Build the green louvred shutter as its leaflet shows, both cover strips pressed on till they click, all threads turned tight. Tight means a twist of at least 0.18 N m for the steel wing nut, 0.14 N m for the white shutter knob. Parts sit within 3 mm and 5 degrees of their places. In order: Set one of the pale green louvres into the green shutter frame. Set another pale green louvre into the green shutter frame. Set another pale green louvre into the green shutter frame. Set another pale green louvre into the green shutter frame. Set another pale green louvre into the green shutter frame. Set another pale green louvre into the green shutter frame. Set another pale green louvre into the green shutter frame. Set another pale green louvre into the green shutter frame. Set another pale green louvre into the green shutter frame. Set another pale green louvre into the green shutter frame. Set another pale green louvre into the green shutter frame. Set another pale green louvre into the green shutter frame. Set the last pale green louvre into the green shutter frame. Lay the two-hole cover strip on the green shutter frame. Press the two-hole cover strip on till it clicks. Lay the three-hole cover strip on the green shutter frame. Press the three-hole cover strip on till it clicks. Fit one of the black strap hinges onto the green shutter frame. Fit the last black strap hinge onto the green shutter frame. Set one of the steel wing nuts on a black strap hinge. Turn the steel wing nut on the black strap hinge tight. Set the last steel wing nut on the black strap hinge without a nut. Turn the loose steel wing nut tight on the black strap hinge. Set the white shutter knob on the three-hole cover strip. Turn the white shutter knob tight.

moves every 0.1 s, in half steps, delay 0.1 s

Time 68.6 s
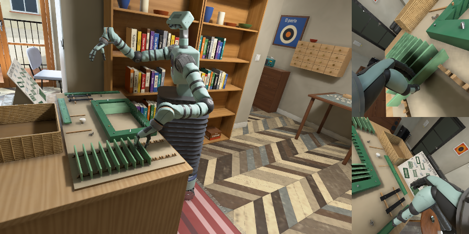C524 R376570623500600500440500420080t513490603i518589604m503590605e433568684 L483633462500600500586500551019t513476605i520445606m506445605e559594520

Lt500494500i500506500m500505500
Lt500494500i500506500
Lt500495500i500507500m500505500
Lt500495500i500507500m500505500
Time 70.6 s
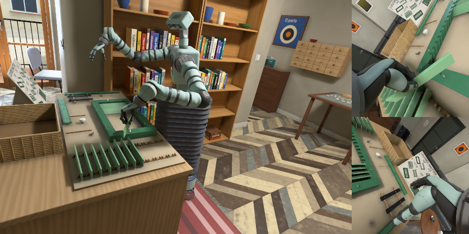C524 R376570623500600500440500420080t513490603i518589604m503590605e433568684 L459612484505600497599496509001t512468604i521456606m505453605e550581509

L447506615490542480500
L451510618490542477500
L453512620491540476500e407468478
L453512617490540477500t504486495m500507497e396486489
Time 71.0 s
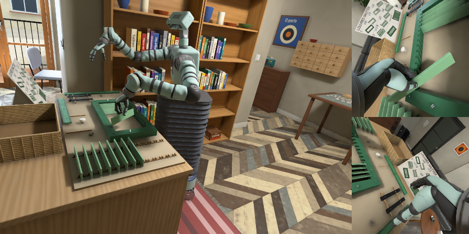C524 R376570623500600500440500420080t513490603i518589604m503590605e433568684 L446614512521596483594475475001t512468604i521456606m505453605e530573502

L453512617490540477500e384500501
L453510620491540478500e372514517
L453512620491540478500e365522534
L453512620490540477500e364522548
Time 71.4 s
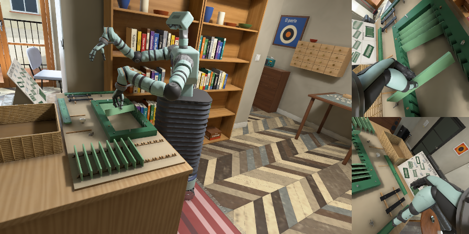C524 R376570623500600500440500420080t513490603i518589604m503590605e433568684 L436616537531589467576456452001t512468604i521456606m506453605e503575505

L455510621490540477500e366516562
L456510619490540477500e372510574
L459514609490536480500e387506581
L465518594493532482500e410506580
